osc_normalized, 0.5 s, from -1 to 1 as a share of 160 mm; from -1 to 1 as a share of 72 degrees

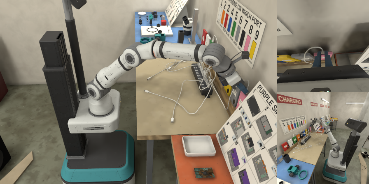R 730 -365 186, 69 -1 -73, -1 -100 1, 11. Base. Camera 280 -1175 772, 1 81 -59, 100 -2 -1

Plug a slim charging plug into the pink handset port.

[-0.005, 0.003, -0.056, 0.000, 0.000, 0.000, 1.00, 0.000, 0.000, 0.000]
